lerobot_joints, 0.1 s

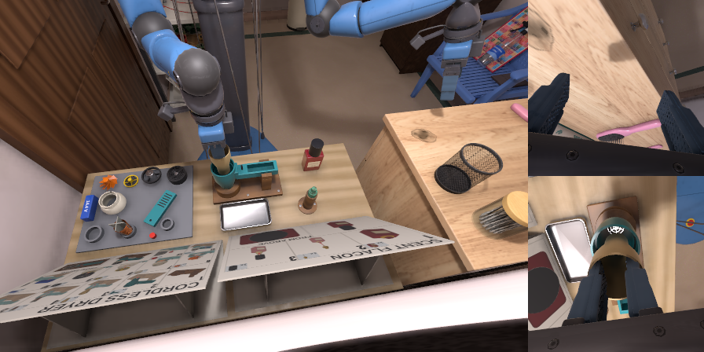R joints -26 15 95 0 -110 -67, 476 -19 982, 0 1 -100, -100 -6 0, 23. L joints 55 11 110 0 -95 -4, 359 620 1045, 24 35 -90, -79 62 3, 94. Torso joints 805. Base. Camera 842 52 1461, -51 6 -86, 11 99 1
{"right_j1.pos": -26.3, "right_j2.pos": 15.2, "right_j3.pos": 95.3, "right_j4.pos": 0.3, "right_j5.pos": -110.1, "right_j6.pos": -66.9, "right_grip.pos": 25, "left_j1.pos": 55.4, "left_j2.pos": 10.5, "left_j3.pos": 109.7, "left_j4.pos": 0.1, "left_j5.pos": -95.0, "left_j6.pos": -3.8, "left_grip.pos": 100, "t1.pos": 805.4, "forward.pos": 0.0, "left.pos": 0.0, "turn_left.pos": 0.0}

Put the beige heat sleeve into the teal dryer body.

{"right_j1.pos": -26.2, "right_j2.pos": 15.1, "right_j3.pos": 95.0, "right_j4.pos": 0.3, "right_j5.pos": -109.7, "right_j6.pos": -66.9, "right_grip.pos": 26, "left_j1.pos": 55.4, "left_j2.pos": 10.6, "left_j3.pos": 109.7, "left_j4.pos": 0.1, "left_j5.pos": -95.0, "left_j6.pos": -3.8, "left_grip.pos": 100, "t1.pos": 805.3, "forward.pos": 0.0, "left.pos": 0.1, "turn_left.pos": 0.0}
